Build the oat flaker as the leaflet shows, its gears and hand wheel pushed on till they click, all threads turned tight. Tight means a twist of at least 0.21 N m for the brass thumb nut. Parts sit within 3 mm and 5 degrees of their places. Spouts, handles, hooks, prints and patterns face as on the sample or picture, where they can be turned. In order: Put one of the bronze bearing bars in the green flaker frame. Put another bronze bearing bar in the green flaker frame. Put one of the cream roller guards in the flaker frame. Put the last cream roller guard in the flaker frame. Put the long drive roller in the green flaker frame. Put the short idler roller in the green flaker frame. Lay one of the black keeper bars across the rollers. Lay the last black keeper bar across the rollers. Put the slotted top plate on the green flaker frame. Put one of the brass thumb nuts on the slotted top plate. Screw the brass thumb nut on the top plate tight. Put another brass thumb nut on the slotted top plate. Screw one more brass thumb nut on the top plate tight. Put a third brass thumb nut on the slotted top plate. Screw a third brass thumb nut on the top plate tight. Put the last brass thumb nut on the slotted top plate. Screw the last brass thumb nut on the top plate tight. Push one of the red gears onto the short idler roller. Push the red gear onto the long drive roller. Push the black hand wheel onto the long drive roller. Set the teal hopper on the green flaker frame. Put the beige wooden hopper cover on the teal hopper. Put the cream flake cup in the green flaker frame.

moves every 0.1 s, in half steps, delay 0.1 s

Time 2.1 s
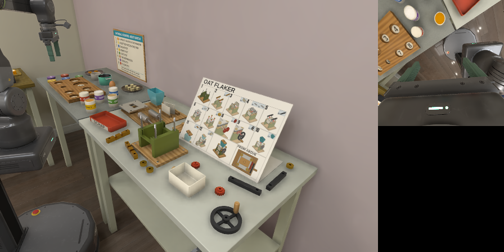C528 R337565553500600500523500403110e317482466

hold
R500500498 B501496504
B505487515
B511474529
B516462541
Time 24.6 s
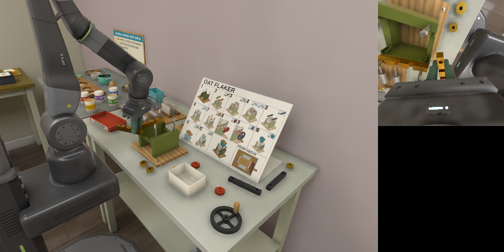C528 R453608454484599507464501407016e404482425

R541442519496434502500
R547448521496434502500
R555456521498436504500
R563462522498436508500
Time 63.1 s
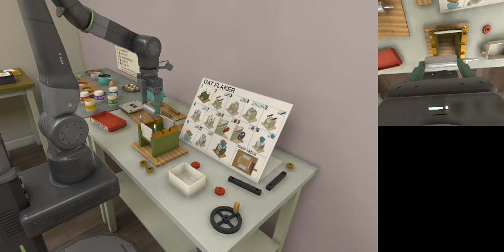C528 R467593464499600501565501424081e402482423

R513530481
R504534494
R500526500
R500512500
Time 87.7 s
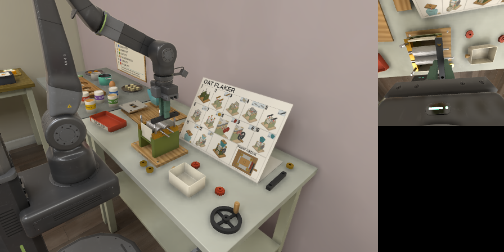C528 R480595455500600500565500424015e410483428

R500510500
R500510500
R498510500
R498510500
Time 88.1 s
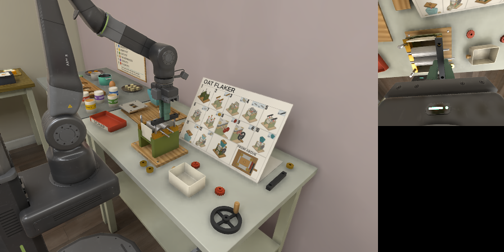C528 R480598455499600500565501424015e412483429

R500508500
R500508500
R498510498
R498510500
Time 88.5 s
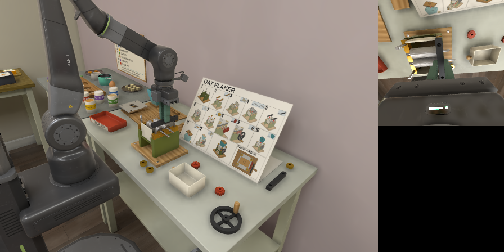C528 R480600455499600500565501424015e413483430

R500508500
R500508500
R500510500
R498510500
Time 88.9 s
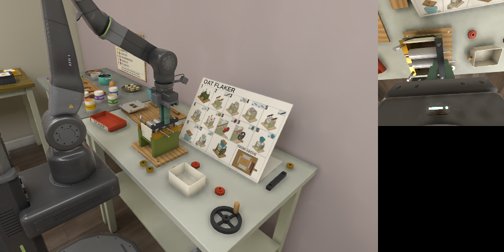C528 R480602455499600500565501424015e414483431

R498510500
R498510500
R500508500
R500508500
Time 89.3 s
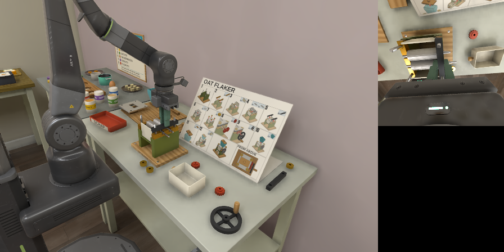C528 R480605455499600500565501424015e416484432

R500510498
R498510500
R498506500
hold
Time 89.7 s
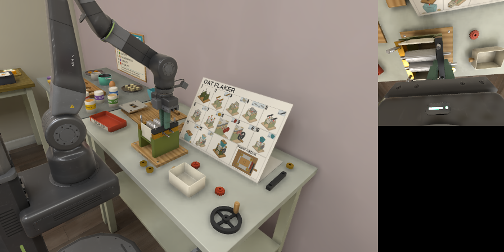C528 R480607455499600500565501424015e417484433

hold
R500500500500500500510
R500500500500500500509
hold
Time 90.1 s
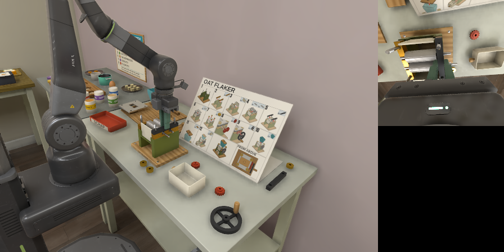C528 R480607455499600500565501424025e417484432

hold
hold
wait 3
R498488500
R502478498500500500517
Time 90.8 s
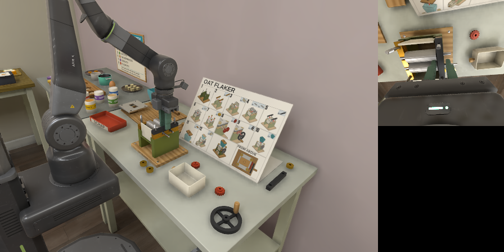C528 R480606455499600500565501424024e417484432

R521476491500498498500
R543482483500496498500
R568490472502494498500
R588496465504494498500
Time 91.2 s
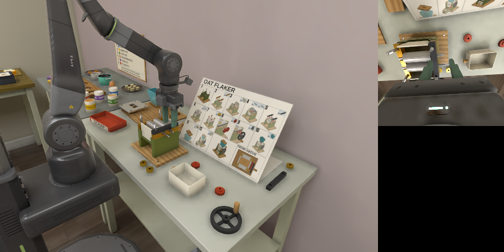C528 R489602451501600501567501426041e420484432

R599500460506492496500
R599504456506490494500
R597506454506490494500
R597508454506488494500
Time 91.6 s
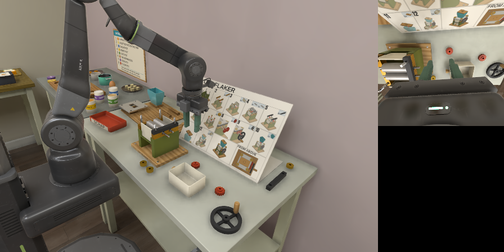C528 R511603441503600506572502431041e435488432

R597510454506488494500
R597510454506488492500
R595510452506488492500
R595510452506488492500
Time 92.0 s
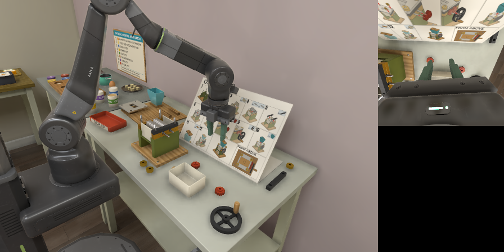C528 R533605431506599512578503438041e452496429

R595510452506488492500
R593510452506488492500
R593512454506488492500
R593514454506490492500
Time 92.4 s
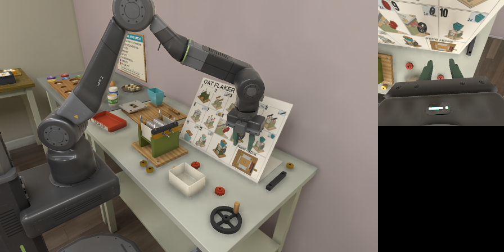C528 R555608420509598518584502446041e468506423

R595514454504492494500
R591514457504492494500
R578518467504494494500
R560520476502496496500
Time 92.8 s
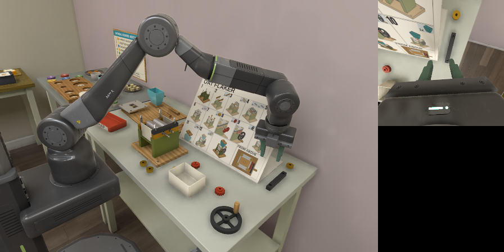C528 R575612411511597523587501451041e483521418

R537530492
R516544507500500498500
R507558514
R507568516
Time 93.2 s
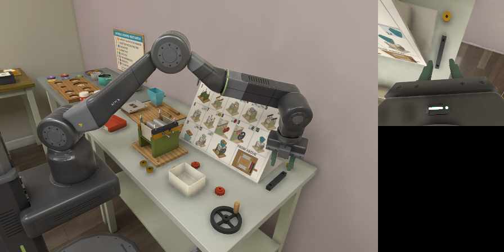C528 R581622411512597523588501452041e490529417

R505558514
R501534510
R498512504
R498502500
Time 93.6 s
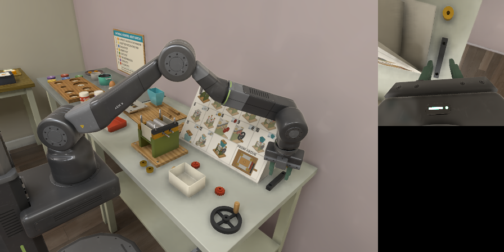C528 R582631413512597523588500452041e493534418

hold
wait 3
R496496502
R494494502
hold
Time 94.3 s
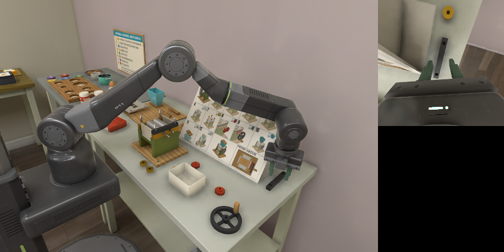C528 R582631413512597523588500452041e492533418

hold
hold
R498506502
R500512504
R500518508
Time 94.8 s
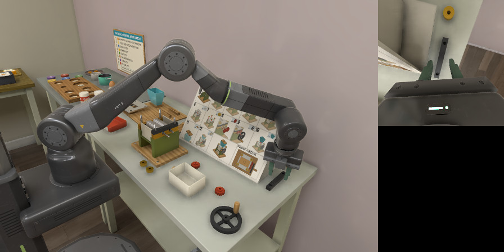C528 R582632413512597523588500452041e493534419

R500522508
R500520506
R500512504
R498504502
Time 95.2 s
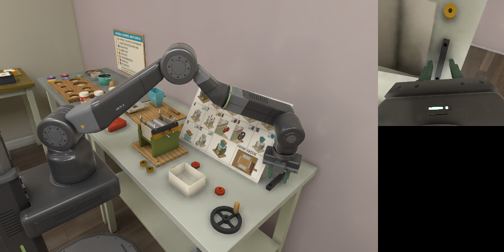C528 R582637415512597523588501452041e494536419

hold
hold
R498498502500500498460
hold
R498496500
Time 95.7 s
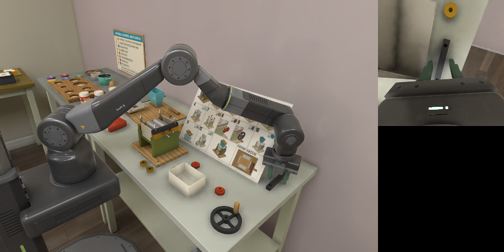C528 R582637415513597523588500452041e494536419

hold
hold
hold
hold
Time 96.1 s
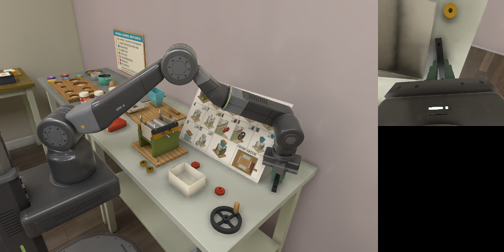C528 R582637415513596523588500452015e494536419

hold
R496486498
R494474496
R493464492
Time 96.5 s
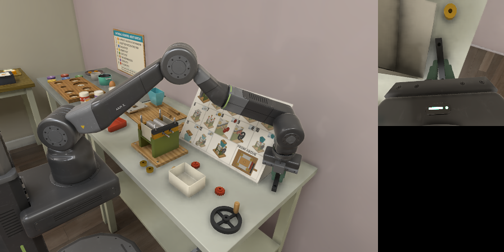C528 R582635414513596523588500452015e493535419

R491460489
R491456489
R493454492
R493456492
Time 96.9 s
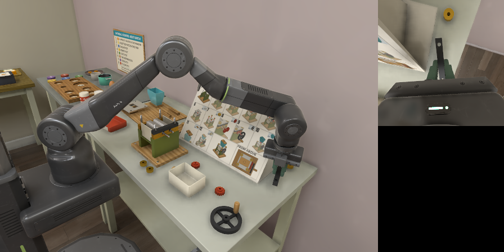C528 R581626412513596523588500452015e490530418

R493454490
R491456489
R493454490
R491452491
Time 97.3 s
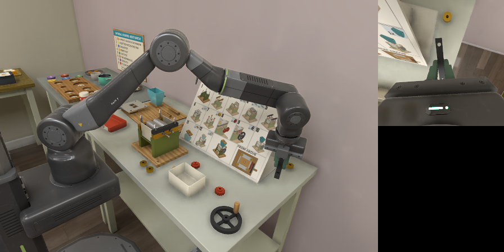C528 R580616410513596523588500452015e487526417

R489448489
R477432489
R463418488
R442416492500502500500
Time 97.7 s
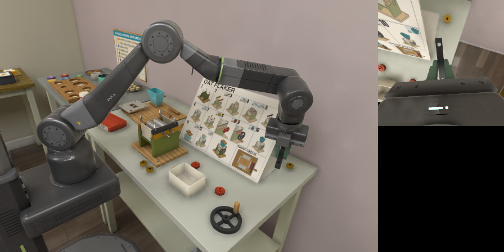C528 R575602408513596523588500452015e480518416

R426424499
R411438511500504502500
R405452520500508502500
R402464530500508500500
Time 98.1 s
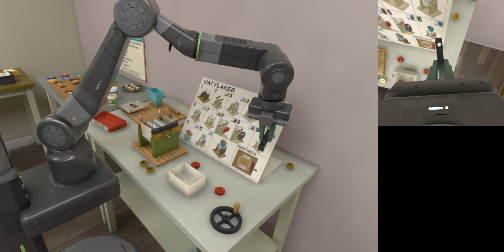C528 R557588409514596522586500448015e463502418

R402472536500510500500
R403482544500510502500
R403488548500510502500
R406494554500512502500
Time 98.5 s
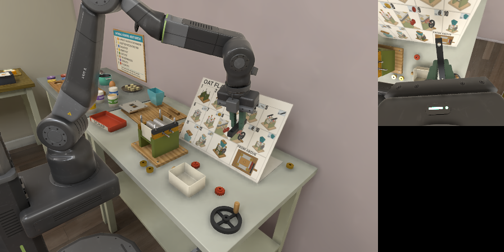C528 R536584419515597521581500442015e442491422

R408496558500512500500
R412498563500512500500
R414500565500512500500
R416504567500510500500
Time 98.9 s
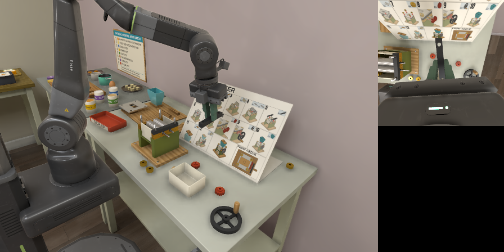C528 R516584432518597519575499434015e423485425

R417506571500510502500
R419506571500512502500
R421506571502510500500
R421506571502508500500
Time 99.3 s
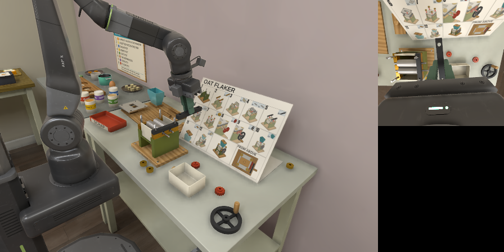C528 R499586448519597517570499428015e408482425

R419508571502508500500
R418510569502506500500
R416510565502504500500
R416512561
